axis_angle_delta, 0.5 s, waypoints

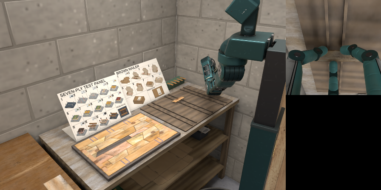R 312 -496 83, 2 -3 -100, 69 73 -1, 32, tips 0 -23 152, 21 12 152, -22 12 153. Base. Camera -203 1150 867, 51 -74 -44, -83 -56 -3

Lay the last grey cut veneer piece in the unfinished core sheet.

position: 8.7 0.2 3.3; rotation: -0.53 -0.63 -0.57 26.3; gripper: 2.9; thumb: 0.0 0.0 0.0; index: 0.0 -0.1 0.0; middle: 0.2 -0.1 -0.1
base: 0.0 0.0 0.0
